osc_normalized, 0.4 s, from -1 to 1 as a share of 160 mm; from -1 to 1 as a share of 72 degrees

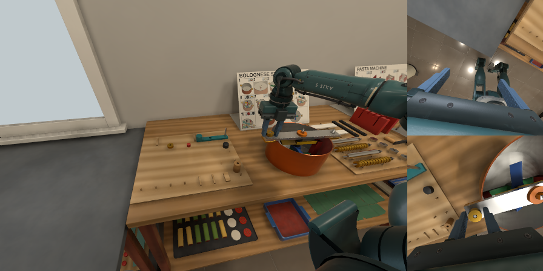R 452 -465 136, -1 0 -100, -41 -91 0, 36. L 291 248 310, 0 0 -100, 0 -100 0, 110. Base. Head -24 36. Camera 109 -36 478, 74 -33 -59, -41 -91 0

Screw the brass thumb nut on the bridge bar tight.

[0.001, -0.001, 0.002, 0.002, 0.000, 0.118, 0.69, 0.000, 0.000, 0.000, 0.000, 0.000, 0.000, -1.00, 0.000, 0.000, 0.000, 0.000, 0.000]
